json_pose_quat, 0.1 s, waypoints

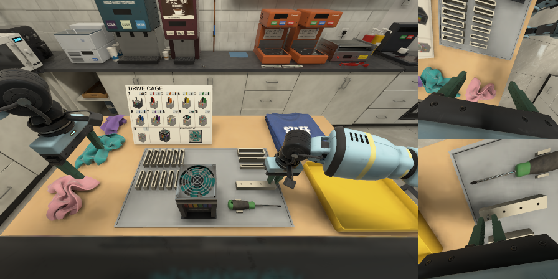R 400 -251 64, 0 1 -100, 1 100 1, 17. L 366 347 244, 0 1 -100, -100 1 0, 93. Base. Head 0 46. Camera 117 0 586, 69 0 -72, 0 -100 0
{"right": {"position": [0.400, -0.251, 0.064], "rotation": [0.002, 0.006, 1.000, 0.004], "gripper": 0.017}, "left": {"position": [0.366, 0.347, 0.244], "rotation": [0.002, -0.704, 0.710, 0.005], "gripper": 0.093}, "base": [0.000, 0.000, 0.000], "head": [0.002, 0.803]}

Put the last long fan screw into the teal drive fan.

{"right": {"position": [0.400, -0.251, 0.057], "rotation": [0.004, 0.010, 1.000, 0.003]}, "left": {"rotation": [0.001, -0.704, 0.710, 0.004]}, "head": [0.020, 0.799]}
